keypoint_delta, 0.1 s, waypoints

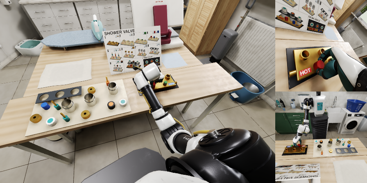R 113 573 527, 0 100 0, 48 0 87, 26, tips 13 26 124, 24 67 125, 6 67 125, -10 43 56, -22 42 51. Base. Camera 630, 2 78 63, 100 -2 0

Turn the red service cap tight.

R499500501514500476490501518t501490500i500511500m500510500r500498502l501499501 B500500500
